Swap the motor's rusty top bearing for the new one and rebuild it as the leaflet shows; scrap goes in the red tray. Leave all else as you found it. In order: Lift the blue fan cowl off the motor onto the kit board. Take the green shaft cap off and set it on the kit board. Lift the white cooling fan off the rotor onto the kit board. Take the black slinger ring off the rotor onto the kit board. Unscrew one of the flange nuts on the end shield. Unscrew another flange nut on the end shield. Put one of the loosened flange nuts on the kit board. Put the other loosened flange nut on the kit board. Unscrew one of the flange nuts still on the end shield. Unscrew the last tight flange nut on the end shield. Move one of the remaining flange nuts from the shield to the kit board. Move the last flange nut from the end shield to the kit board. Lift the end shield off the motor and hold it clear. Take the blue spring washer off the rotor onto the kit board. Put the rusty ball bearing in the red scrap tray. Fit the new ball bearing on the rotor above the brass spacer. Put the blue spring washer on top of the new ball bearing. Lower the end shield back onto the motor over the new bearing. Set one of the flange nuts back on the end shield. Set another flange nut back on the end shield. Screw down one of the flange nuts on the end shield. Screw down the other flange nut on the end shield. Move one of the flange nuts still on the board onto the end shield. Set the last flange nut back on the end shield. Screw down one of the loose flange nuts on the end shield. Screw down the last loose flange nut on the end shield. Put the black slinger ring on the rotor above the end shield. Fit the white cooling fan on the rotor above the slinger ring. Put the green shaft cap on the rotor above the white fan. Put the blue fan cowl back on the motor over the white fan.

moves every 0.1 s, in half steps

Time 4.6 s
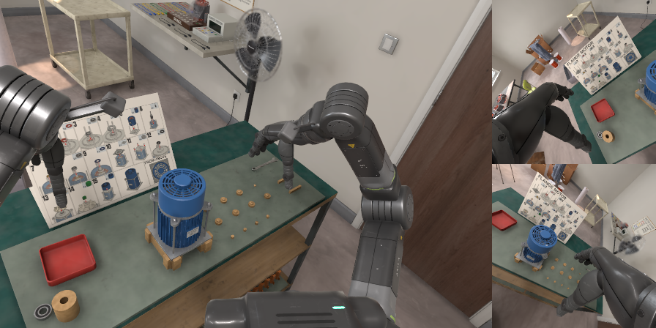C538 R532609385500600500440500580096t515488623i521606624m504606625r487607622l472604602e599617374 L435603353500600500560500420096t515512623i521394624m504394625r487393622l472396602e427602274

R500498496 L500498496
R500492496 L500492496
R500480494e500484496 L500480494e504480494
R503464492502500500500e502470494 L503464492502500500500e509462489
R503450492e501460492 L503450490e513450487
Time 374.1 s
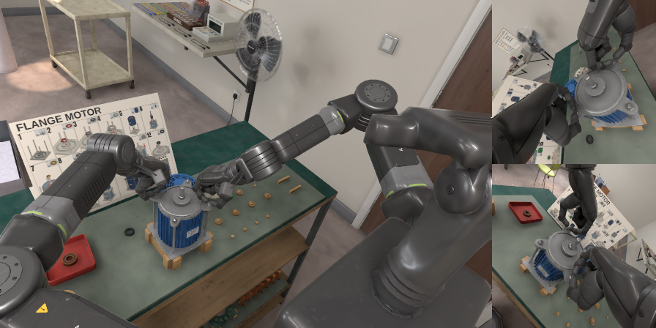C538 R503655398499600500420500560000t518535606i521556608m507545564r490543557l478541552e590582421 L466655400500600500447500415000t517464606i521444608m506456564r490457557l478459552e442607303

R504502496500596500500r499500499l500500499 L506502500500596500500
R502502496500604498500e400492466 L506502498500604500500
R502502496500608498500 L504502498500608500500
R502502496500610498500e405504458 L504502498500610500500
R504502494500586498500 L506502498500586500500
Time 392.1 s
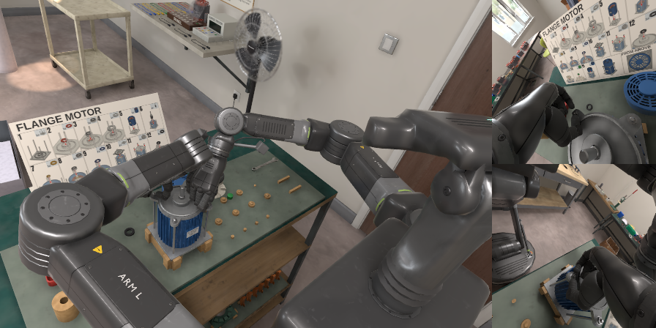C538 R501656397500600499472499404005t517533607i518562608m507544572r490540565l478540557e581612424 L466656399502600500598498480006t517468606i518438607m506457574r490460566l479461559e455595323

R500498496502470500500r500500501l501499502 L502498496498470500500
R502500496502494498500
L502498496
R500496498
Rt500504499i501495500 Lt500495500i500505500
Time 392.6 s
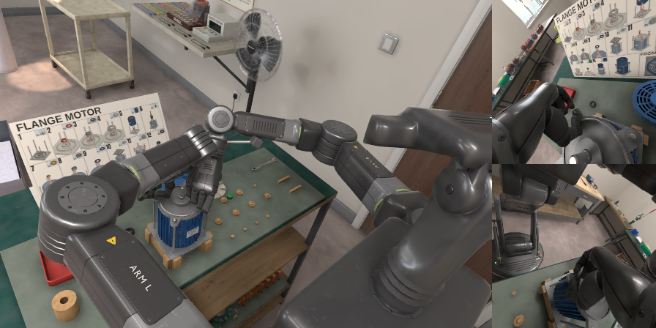C538 R502656396500600500485500401005t518533607i518562608m507544574r490540566l479539559e578612423 L467656398502600500600498493006t517468606i518438607m506457574r490460566l479461559e457595326

hold
Rt500504500i501495500
Rt500498500i500495500 Lt500502500i500505500
Rt500499499i500498499 Lt500501499i500502499
Rt500502498i500497498m500500499r500500498l500500499 Lt501496498i501506497m500500498r500499498l500500498
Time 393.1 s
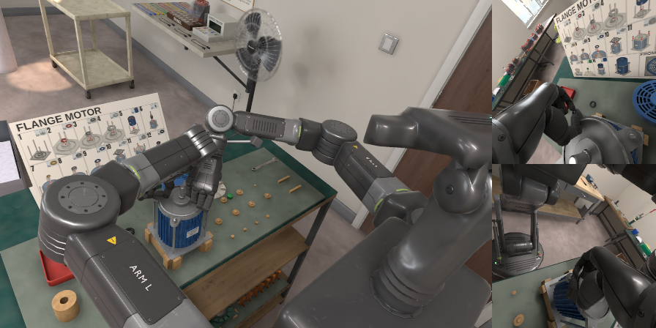C538 R501656396500600500485500401001t518534606i518556608m507544574r490540566l479539559e577612423 L467656399502600500600498493002t517466606i518443608m506457574r490460566l479461559e457595326

Rt500504498i501496498m500500497r500500497l500500498 Lt502491495i502508494m500500497r500500497
Rl500500497 Lt502490495i502509494m500500497l501500497
R502498500500526500500i501496498m500500497r500500498 L500498498500526500500t501489495i502511494m500500497r500500497
R502500502500574500500t501505498i501495497m500500497r499501498l500501498 L498498500500572500500m500500497r500500497l501499497
R502500502500608502500i501494497r499501498l500501498e593486521 L498498500500606500500m500500497e446498424
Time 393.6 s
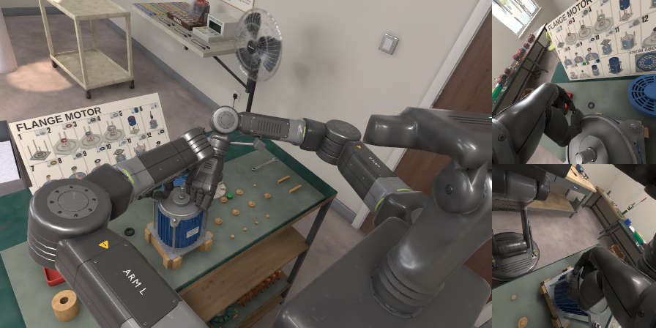C538 R501656396500600500464500407000t517535605i519556608m507544570r490540562l479540556e583612424 L466656399502600499596498472000t517465606i518443608m506457570r490460562l479461556e454595322

R502498502500614504500t501506498m500500498r500501498e595464518 L500498500502614500500m500500497r500500497l500500498
R502498502498606504500i501493497m500500498r500501498l501500498e574424508 L500498500502606500500m500500497l500500498e468506449
R502498500498592504500t501507497i501492496r500501498e548408498 L500498500502592500500m500500497r500499497l500500498
R502498500498578502500t501508497m500501498r500501498e525418492 L502498500502580500500
R502500498498570502500t501509496i502491494m500501498l500501499 L502500500502572498500m500499498r500499498l500499498e483510465
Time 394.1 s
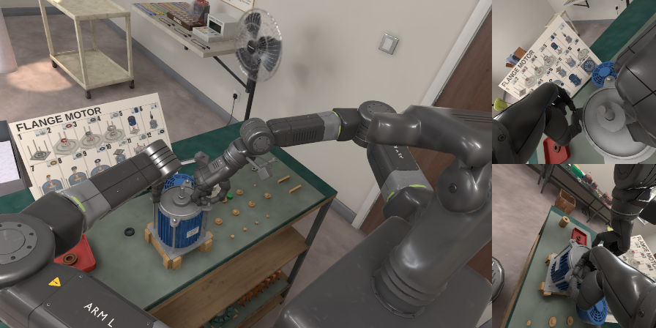C538 R501655397498600500405499468000t518535606i519555608m507544567r490542559l479540554e599595426 L466656399500600498540499408000t518465606i518443609m506457565r490460558l479460553e444595305

R504500498500570500500e497446488 L502500500502570498500
R504500498500570500500t501511496i502490494m500500498r500500498l500501498 L502500500502568498500
R504502496500570500500 L502500500504568500500i502511492m500499499r500499499l500499499
R502500498500570502500t501511495i502489493m500500498r500501498 L502500500502570500500
R502502498502574500500e452490492 L502500500502574498500e501532510
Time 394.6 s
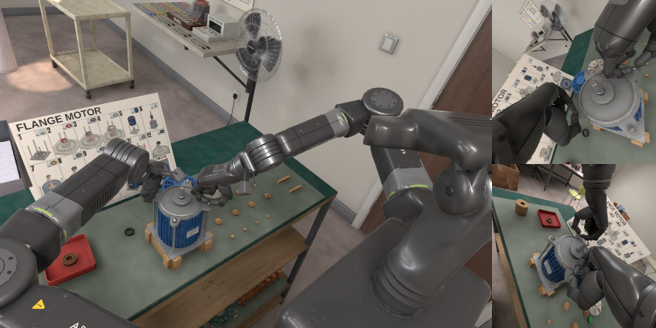C538 R502655398498600501404497529000t518536606i519556608m507545564r490542557l478541552e596587424 L466656400500600500479500402001t517465606i518443609m506455563r490459557l478459551e441601301

R502502498502578500500 L504500500502578498500t501491495i503512492m500500499r500498499
R502502496500582498500 L504500498502582498500
R502502496498592498500e410490475 L504500498502592498500
R502502496498602498500 L504500498502602498500
R502502496500606498500e399496462 L504500498502604498500
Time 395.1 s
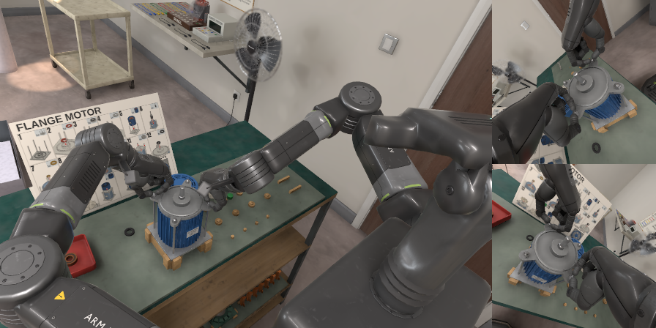C538 R503655397498600501451498587000t517535606i519555608m507545563r490543557l478541551e578584419 L467656400502600501417502444001t516465606i520443609m506455562r490457556l478458551e446611312

R502502496498602498500 L504500496502602498500
R500502496498590498500 L504498496500588500500
R500502496498556498500 L504498498500554502500
L502498498
L500498496500504502500
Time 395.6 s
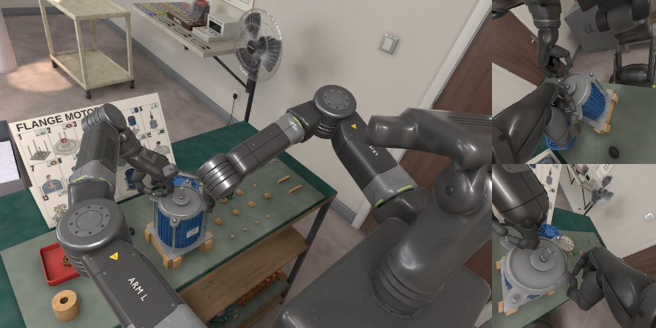C538 R503655397499600501510499600000t517535606i519556608m507545563r490543557l478541551e564586413 L468656400504600500400504501000t516465606i520445607m506455562r490457556l478458551e460611331

hold
hold
R500498498500500500500 L500498498500500500500
hold
Lt503490496i501509494
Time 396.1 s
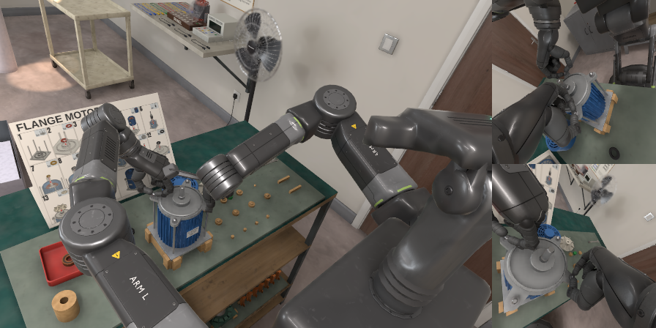C538 R503655397499600501510499600000t517535606i519556608m507545563r490543557l478541551e564586413 L468656400505600500400505502000t516465606i520445607m506455562r490457556l478458551e461611331

hold
hold
R500498498500500500500 L502498498500500500500
hold
hold
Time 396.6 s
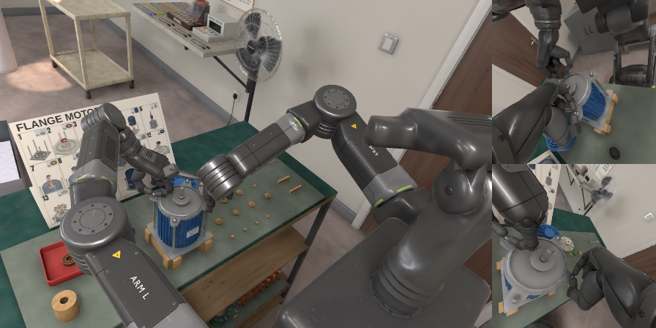C538 R503655397498600501510499600000t517535606i519556608m507545563r490543557l478541551e564586413 L468656400505600500400505502000t517465606i521445607m506455562r490457556l478458551e461611332

hold
R500500498500492498500t502507497i502492496 L500500496500492502500t502493497i500506496
R498502498498480496500t500502499i500498499 L500500496500478504500t501498499i500501499
R498502500500450496500t500499500i500501500 L498500496500446504500t500501500i500499500
R498502500502420498500t500498500i499502500e558494527 L496500498500416502500t500502500i500498500
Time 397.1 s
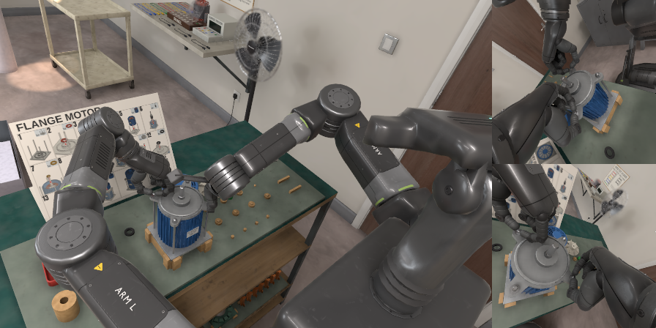C538 R503655397499600501493499600000t517535606i519555608m507545563r490543557l478541551e567585415 L468656400503600500401503485001t517465606i521445607m506455562r490457556l478458551e455612325

R500502500504400498500t500498501i499503500 L496500496500400502500t500503500i500497500e428502398
R500500500502394498500t500497500i499503500 L498498498500394502500t500503500i500497500e441482403
R502498500502396500500t500496500i500503500 L500496498500396502500e456462418
R502498500502406502500t500496501 L500496498500406502500t501500500i500498500
R502498500500414500500t501500500i500503500m500499504r500499502l500499502 L500498496500414502500i499497500m500501504r500501502l500501501
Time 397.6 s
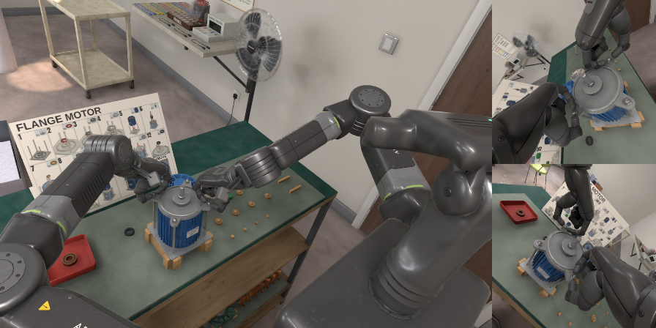C538 R502656397498600502415497553008t517529607i518560608m507545563r490543557l478541552e588586422 L467656400500600500455500411006t517469606i521440607m506455562r490457556l478458551e442606304

R500496500500420500500t500502500m500499506r500500503e560500509 L500496498500420500500i498498500m500501506r500502506l501502505e494444475
R498498500500426500500e544490503 L500498496500426500500r500501504l500501504
R498498498500432500500i499502500r500500502l500500502 L500498496500432500500i498500500m500500506r500503504l500500505e504470500
R498498498498434500500t500501500i499502500 L500496498498434500500m500500506r500502504l500501504e505492510
R498498500498434502500r500499501 L500498498498434500500l501501504
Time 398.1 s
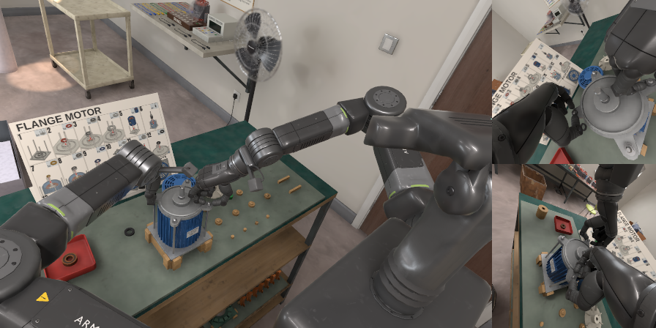C538 R502656397498600500400498492006t517532606i518562608m507544569r490542560l478541555e598586423 L466656399500600499516499401006t518468606i518439607m506456572r490461563l478461557e442597302

R498498500500434502500r500499501e511558515 L500496498498434500500
R498498498500434500500m500500502r500498503l500500502e501586518 L500498496498434500500m500500501r500500502
R500498496500432500500i500499500e487598515 L502498496498432500500l500500501e510492521
R500498496500418498500m500500502r500500502e463604505 L502498496498418500500m500500501r500499501e530488553
R500500496502402498500m499500502r500500502l500500501 L502498496498402498500
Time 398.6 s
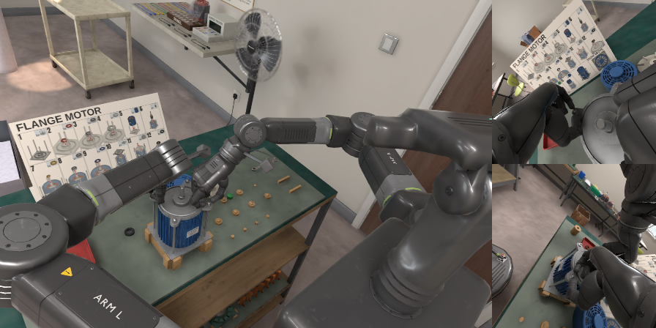C538 R501656397499600499425498434005t517532606i518562608m507544571r490541563l478541557e596606427 L466656399502600498573497432006t518468606i518439607m506456574r490460565l479461560e447594310

R500500494502388498500m499500502r500500502l501499503 L502496496498388500500r500499501e554490582
R501498492504382498500m500500502 L502500494498384500500
R501496492504412498500m500500502r500500502l501499502 L504498494498414500500
R500498494502458498500 L504498496500458500500
hold
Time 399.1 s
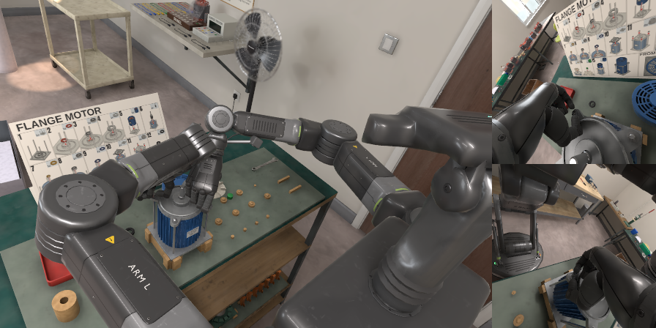C538 R501656396500600499485499401005t517532606i518562608m506543574r491540566l479539560e578612423 L467656399503600500600497494006t518468606i518439607m506456574r490460566l479461560e457594326

hold
R500498498
Rt500503500i500496500 L500500498t500496500i500503500
Rt500504500i500495500 Lt500495500i500504500
Rt500504500 Li500504500
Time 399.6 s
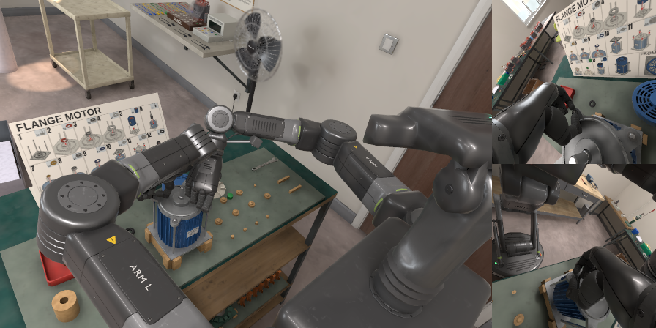C538 R501656396500600500485500401001t517535607i518558608m506543574r491540566l479539560e577612423 L467656399503600500600497494001t518465606i518442607m506456574r490460566l479461560e457594326

Rt500498500i500495500 Lt500501500i501504500
Ri500495500 Lt500502500i500501500
Rt500499499i500499499 Lt501498498i501504498m500500499r500500498l500500499
Rt501504498i501497497m500500499r500500498l500500499 Lt501493496i501507495m500500497r500500497l501500497
Rm500500498r500500497l500500498 Lt501490495i502509494
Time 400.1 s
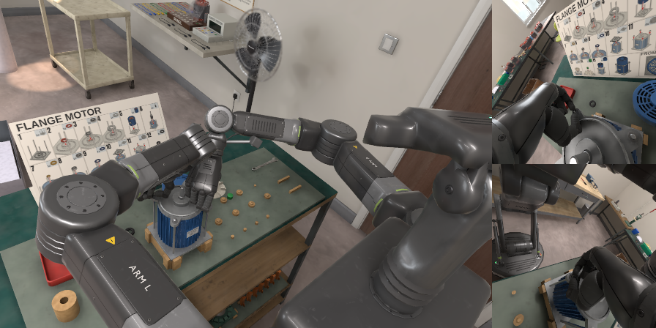C538 R501656396500600500485500401000t517534606i519556607m506543573r491540565l479539559e577612423 L467656398503600500600497494001t518465605i518443608m506456572r491460564l479461558e457594326

R502498500500514500500i501497499m500500497l500500497 L500498498500516500500m500500497r500500497
R502498500500558502500t500503499i500496499m500500497r499500497 L500498500500560500500t501490496i502511495m500500497r499500497l501500497e473490464
R502500502498598502500t500504498i500495498m500500497l500501498 L498498500500598500500m500500497
R504500502496610504500t501505498r500501498l500501498e597482520 L500498500500608500500m500500497r500500497
R502500502496604504500t501506498i501494497m500500498r500501498e581460510 L500500500500602500500i502510493m500500497r500499497l500500498e455508428
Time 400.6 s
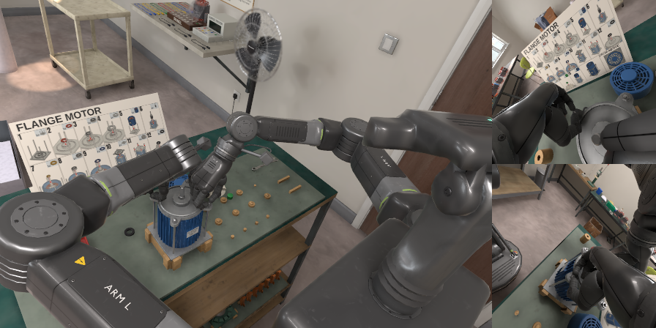C538 R501656397498600499428498431000t517535606i519556608m506543569r490541561l478540555e591610426 L466656399502600498575497435000t518465606i518443608m506456568r490460560l479461554e449594315

R502500500498592504500 L500500500502592500500
R504500500500582504500t501507497i501493496m500501498r500501498l500500498 L502500500502582500500t501490495i502511493m500500497r500499497l500499498
R504500500500576502500t501508497i502492496m500501498r500501498 L502500500504576500500e481504460
R504500498500574502500e508460497 L502500500504574500500
R504500498500576500500t501509496i502491495m500500498r500500498l500501499 L502500500504576500500m500499498r499499499l500499499
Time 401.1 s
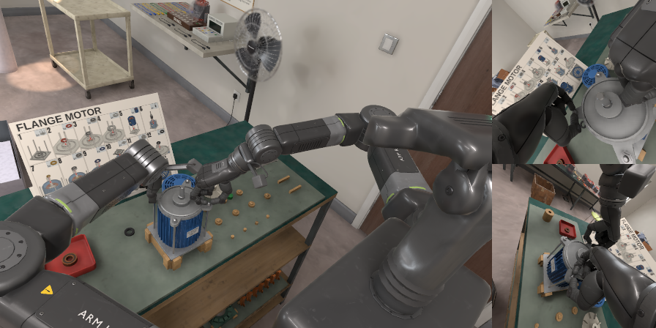C538 R502655398496600500400496494000t517535606i520556608m506544567r490542559l478540553e601600426 L466656399500600499514499401000t517465606i518443608m507456564r490459557l479460552e443595303

R504502496500576500500t501510495i501490494m500500498l500501499 L502500500504578498500
R502502496500578502500e462490495 L502500498504578498500
R502500496502580502500t502511494i501489493m500501498r500501498l501500499 L502500498504578498500r500499499l500499499e498544506
R502500498502580500500 L502500500504580498500
R502500496500582498500 L502500500504582498500
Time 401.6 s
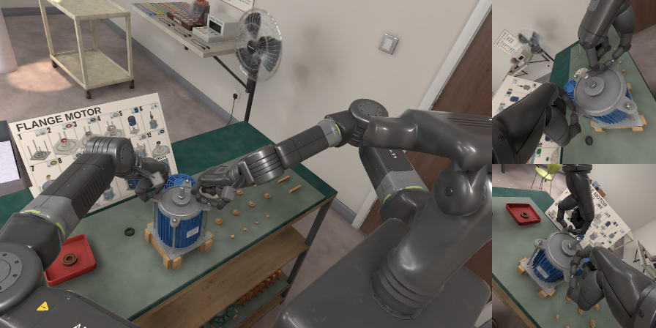C538 R502656398496600503420495560000t516535606i525554607m506545564r490543556l479541552e592596425 L467656400501600501447502415000t517464606i519444608m507455563r490457556l478458551e442605302

R502502496498592498500 L502500498504592498500e524538554
R502502496498602498500 L504500498502602498500
R502502496498602496500t504511494m500500499l500501499e397496464 L504500498502602498500
R500502496496598496500e411470459 L506500498500598498500
R502500496496588498500e426446452 L504500498500588500500
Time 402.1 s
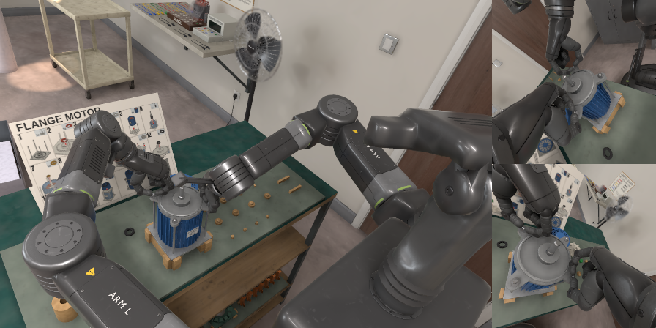C538 R503656397499600501493499600000t515535606i525553607m506545563r490543556l478542551e569593418 L467656400505600501401505484000t518464606i519444608m507455563r490457556l478458551e453611322

R502500496498556498500t506512494e455460466 L504500496500556500500
hold
R500500498500504498500 L502500496498504502500
Ri496490494
hold
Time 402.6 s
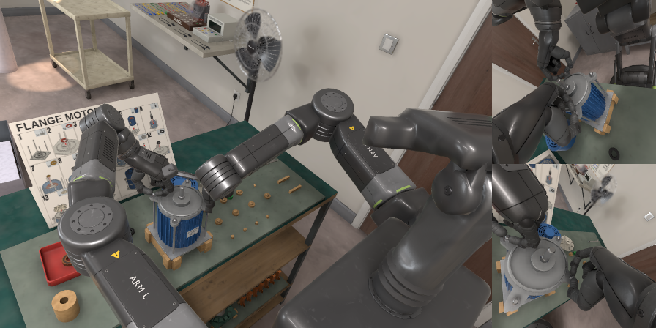C538 R503655397499600501510499600000t517535606i521555608m506545563r490543556l478542551e564588414 L467656400506600500400506501000t517465606i519444608m507455563r490457556l478458551e461610331

hold
R502498498500500500500i501491495 L502498498500500500500
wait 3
R502498498500500500500 L502498498500500500500
hold
hold
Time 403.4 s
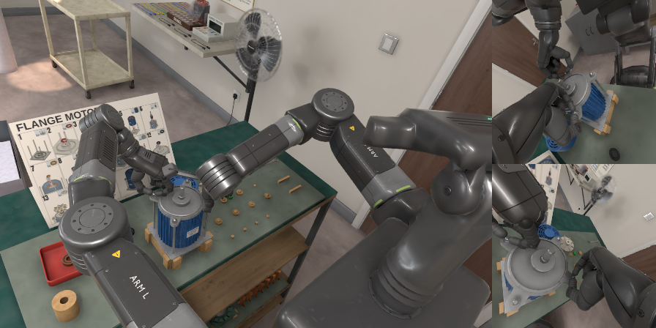C538 R503655397499600501510499600001t518534607i519555608m506545563r490543556l478542551e564588414 L468656400507600500400507502000t517465606i519444608m507455563r490457556l478458551e461610331

hold
R500500498500492498500t503512494i501492496 L502500498500492502500t502491496i502508495
R500502498500480498500t502505497i501496498 L502500498500480504500t501496498i501504498
R500504498502450498500t500499500i500500501 L500500496500450504500t499500500i499500500
R500504500504422498500i500501500 L498500496500420502500t500501500i500499500
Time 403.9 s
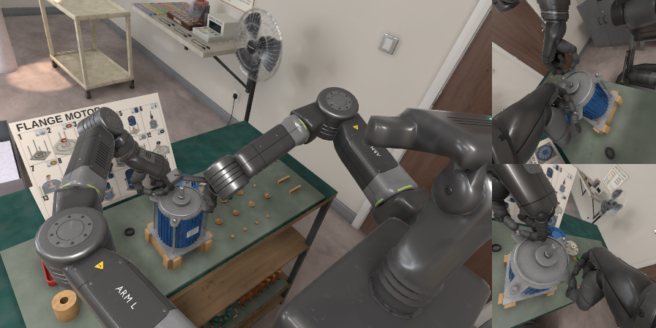C538 R503655397499600502486498599001t519534607i519555608m506545563r490543556l478542551e567588415 L467656400504600501403504478001t517465606i519444608m507455563r490457556l478458551e455611325

R500502500504404500500t500498500i500502500e578494532 L496500496500402500500t500502500i499497500e426498394
R500500500504398502500t500497500i500503500 L498500498500398502500t501503501i500497500
R502498500504396502500t500495502i500504500e600502532 L500498498500398502500t500504501i499497500e456460420
R502498500502406502500t500497500 L500498498498406502500t500501500
R500498500502416502500t499500500i499504500m500499505r500498503l500499501 L500496498498416502500i499498500m500500502r500501502l500501501e489440461
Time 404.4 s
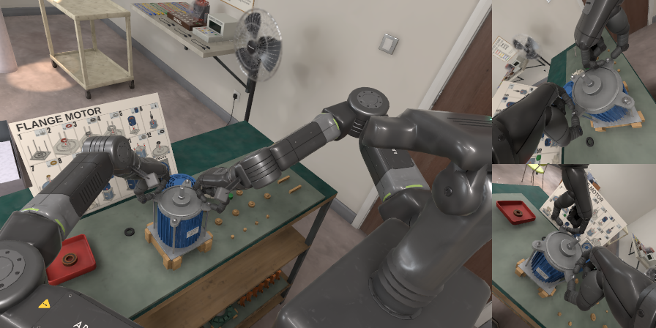C538 R502656397497600503416496555008t519529607i519560608m506545563r490543556l478542551e588588423 L467656400501600501453501412006t517469606i518440608m507455563r490457556l478458551e442605303

R500498500500420502500t499503499i499502500m500499506r500498507l501498505 L500496498498422502500i500498500m500501505r500503503
R500498500500426502500m500500506e550494504 L498496498498428500500m500500506r500502506l501502505e508438495
R500500498500432500500i500502500m500499504l500499504 L498500496498432500500m500500506r500501504l501501504
R498500498500434500500m500500502 L500498496496434500500m500500506r500500503l501501506e509480513
R498498498498434500500m500499501 L500496496496434500500m500501505r500500502e505514518
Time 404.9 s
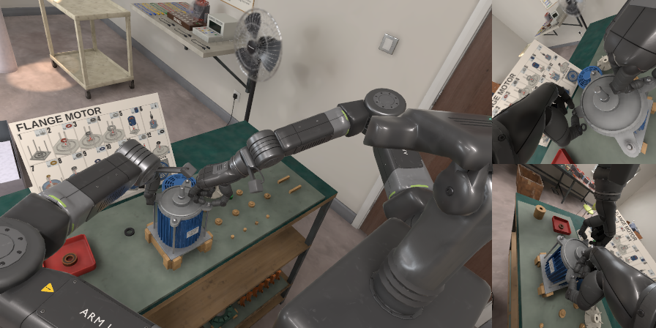C538 R502656397496600501400496495006t518532607i518562607m506544570r490541563l478540556e599587424 L466656399500600498513498401006t517468606i518438608m507456572r490460562l479460557e443592302

R498498500500436500500 L500498498496434500500m500500502r500500502l500501504e502536522
R498498498500436500500i499500501e497558512 L500498498498436500500m500500501r500500502l500500502
R498498496500434500500e491586515 L500498498498434500500r500500502
R500498494500424500500i500499500m500500501r500500501l501500501e475608512 L502498496496424498500r500500502e512496525
R502500496502406498500e446594502 L502496496496406498500m500500501r500500502e535490561
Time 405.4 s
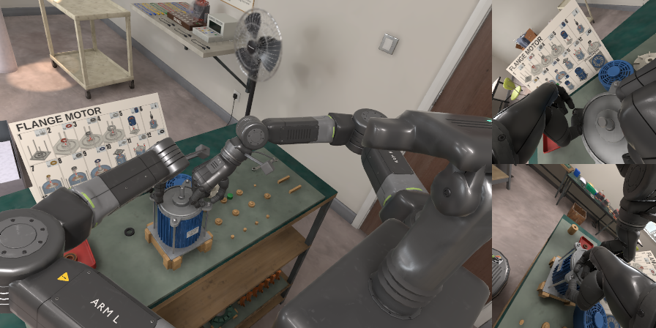C538 R501656397497600498422496438006t518532607i518562608m506543571r490541563l479540557e597603426 L466656399504600497569495428006t517468606i518438608m507456574r490460565l478461559e446596309

R500500496504392496500m500500502 L502498496498392500500
R498500494504382496500m500500502r500499501l500500501 L504500496498384500500e558498585
R499496492504400496500m500500502r500500502l500500501 L504498494498400500500
R501496492504444498500m500500502r500500502l500500502 L502498494498446500500
hold
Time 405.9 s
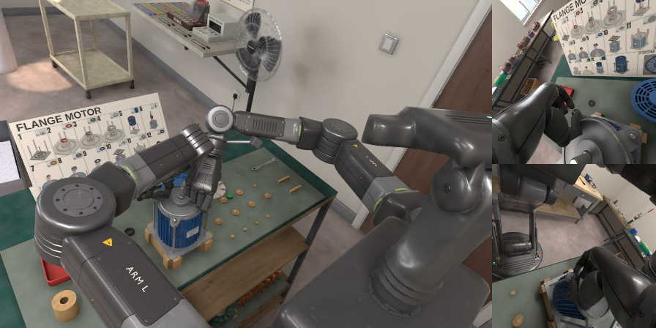C538 R501656396499600500485499401005t518532607i518562608m507543573r490541566l479540559e578611423 L466656399505600500600495493006t517468606i518438608m507456574r490460566l479461560e457596325

Rl500499501 L502498494500498500500
hold
L502498498
hold
hold
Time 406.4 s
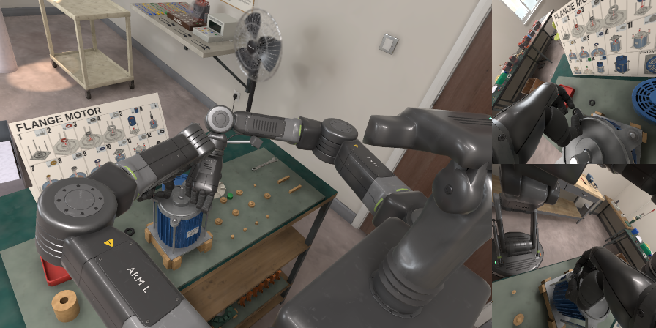C538 R501656396500600500485500401005t518532607i518562608m507543574r490541566l478539559e578611423 L467656398505600499600495494006t517468606i518438608m507456574r490460566l479461560e457596325

R500498498t500505500i501495500 L500498498t500495500i500505500
hold
Ri501495500 Li500505500
Rt500497500i500495500 Lt500503500i500505500
Rt500497499i500499500 Lt501501499i501502499
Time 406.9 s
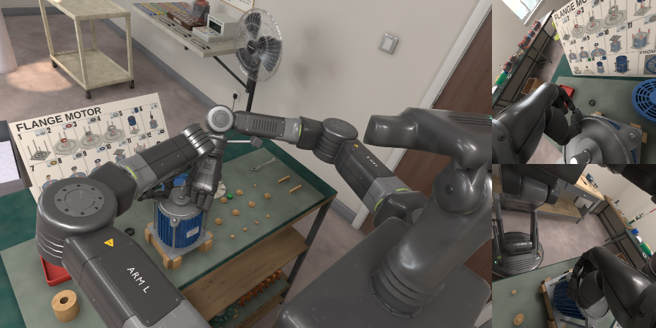C538 R501656396500600500485500401001t518534607i519556608m507543574r490541566l478539559e578611423 L467656398505600500600495494002t517466606i518443609m507456574r490460566l479461560e457596325

Rt500502498i500497498r500500499 Lt501496497i501506496m500500498r500499498l500500498
Rt501508496i501494496m500500497r500500497l501500498 Lt501491495i502509494m500500497r500500497l501500497
Rt501511495i502491494 Lt501490495i502509494m500500497
Rt501508496i502492495m500500497r500500497l501501497 Lt501490496i502511494m500500497r500500497l501499497
Rt501510495i502490494m500500497r500500497 Lm500500497r500500497
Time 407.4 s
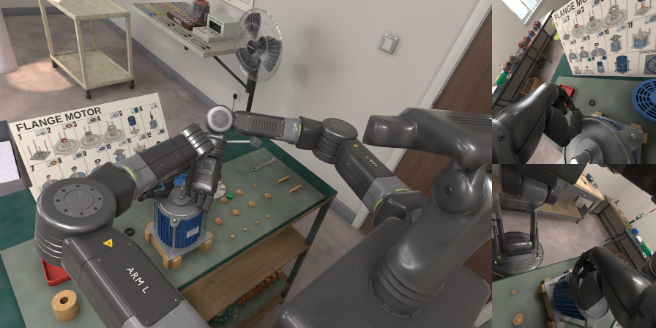C538 R501656396500600500485500401000t518535606i520556608m507543571r490541563l479540557e578611423 L467656398505600500600495493001t517465606i518443608m507456570r490460562l479460556e457596325

R502500498498522500500i502489494m500500497l500500498 L502498500500522500500m500500497l500500498
R502500502496568502500m500500497r500500497l500500498 L500498502500568500500t501490495m500500497r500500497l500500498e469494459
R502502502496604502500m500500497l500500498e595492521 L500498502500604500500
R504502502496614504500m500500497r499500497l500501498e599472518 L500498502502614500500m500500497r500499497l500499498
R504500500496606506500e579434510 L500498502502606500500e457510430
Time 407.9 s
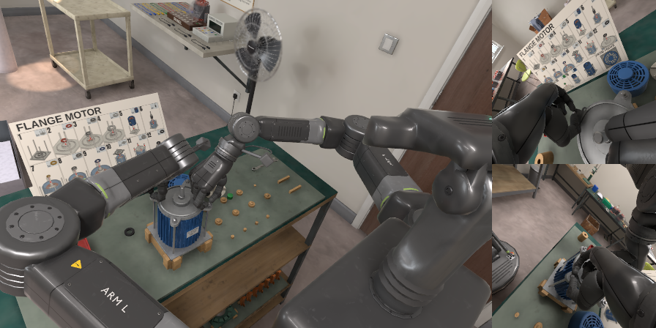C538 R501656397497600499424497435000t518535606i520556608m507543566r490540559l479540553e593608426 L466656399504600496571495430000t516465605i518443609m507456566r490459558l479459553e449595314

R502500500496588506500m500500497r500501498l500501498e550418498 L500498500504588502500m500500497r500499498l500499498
R502500498498572502500e523412490 L500498500504570502500
R502502498500564502500 L502500500504564500500e484508469
R502502498500562502500m500502499r500501499l500501499e497438486 L502498500504562500500m500499499r499499499
R504502496500562500500 L502498500504562500500
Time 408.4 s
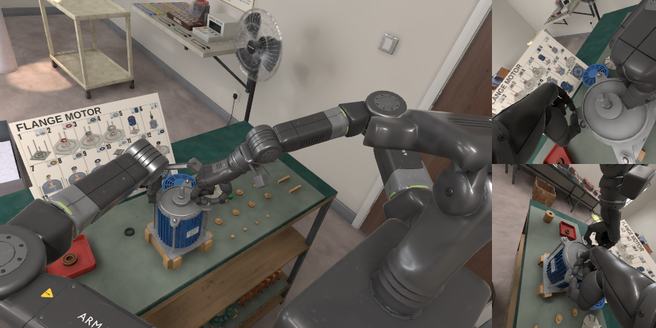C538 R502656398495600500401495491000t518535606i520555608m507544563r490542557l478541552e600589424 L466656400500600498517498401000t516465605i518443609m507455563r490458557l478459551e443597303

R502502496500564500500 L502498500504562498500
R502502496500564500500r499501499 L502498500504562498500
R502502496502566502500 L502498498506566500500e496528496
R502502496502572500500 L502500498506572500500
R502502496500578500500e433494489 L502500500506578498500e504536522
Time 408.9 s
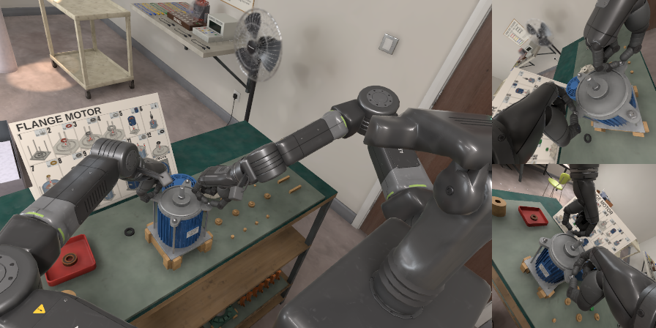C538 R502656398495600503413494549000t517535606i520555608m507545563r490543556l478542551e594586423 L467656400501600502459502409000t516465605i518443609m507455563r490458556l478459551e441604301

R500502496500582498500 L502500498504582496500
R500502496498592498500e402488470 L502500498504592496500
R500502496496602496500 L504500498502602496500
R500502496496600496500 L504500498502602496500t503491496i502511492r500499499
R500502496496592498500e416510465 L504500498502592498500
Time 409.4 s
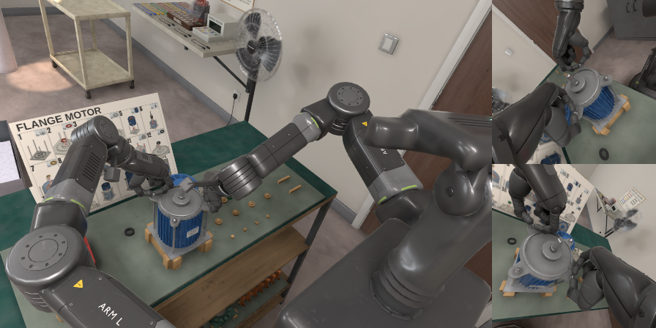C538 R503656397499600502477498597000t517535606i520555608m507545563r490543556l478542551e572584417 L467656400507600502405507469000t517465605i519444608m507455563r490458556l478459551e450613318

R500502496496584498500t503511495 L504500498500584500500
R500502496496556498500 L504500498500556502500
R498502498498524498500 L502500496500524502500
hold
L500500496
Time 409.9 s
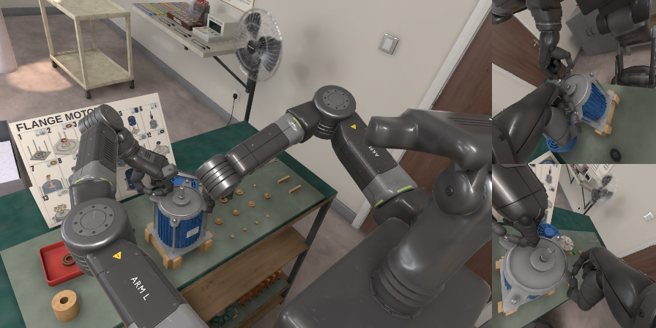C538 R503656397500600501510499600000t517535606i520555608m507545563r490543556l478542551e563586413 L468656400508600501400508502000t518465606i519445608m507455563r490457556l478459551e461611332

hold
R498502498500496500500t502506497i500494496 L500500496498496502500t501494498i501505497
R498502498500490500500t500501500i500499500 L500500498498488502500t500499500i500501500
R498502500502470498500t500499500i500501500 L500500498500470502500t500501500i500499500e461500457
R498502500504440498500t500498500i500502500e537488515 L498502498500440504500t500502500i500498500
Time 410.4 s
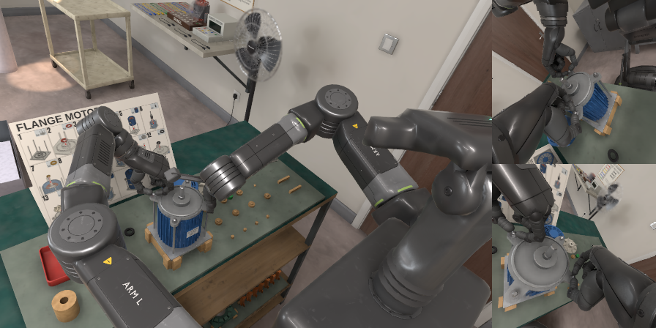C538 R503656397500600502495498600001t516534605i520556608m507545563r490543556l478542551e565586414 L468656400507600501401507487001t518466606i519445607m507455563r490457556l478459551e458612328

R498500500506416500500t500497501i500503500 L496502496500416502500t500503500i500497500
R500498502506404500500t500496501i500503500 L496500496498402504500t500503500i499497500
R502498500506398502500t500496501e594504535 L498496498498396504500i499497500e445478403
R502498500504400502500t500498500 L500496498498398504500t500499500e462450423
R502496500502410502500i500502500m500499502r500499501l500499501 L500496496498408504500t500499500i500498500m500500502r500501501l500501501
